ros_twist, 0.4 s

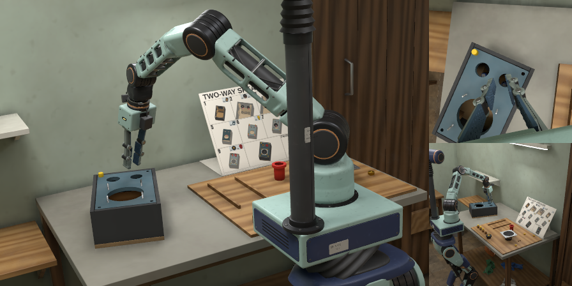R 611 294 168, 28 11 -95, 37 -93 0, 26. Base. Camera -1165 812 796, 87 -39 -31, -43 -90 -7

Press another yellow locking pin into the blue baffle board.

twist: {linear: {x: -0.176, y: -0.211, z: -0.034}, angular: {x: -0.06, y: 0.16, z: -0.28}}
gripper: {position: 0.029}
cmd_vel: {linear: {x: 0.000, y: 0.000}, angular: {z: 0.000}}
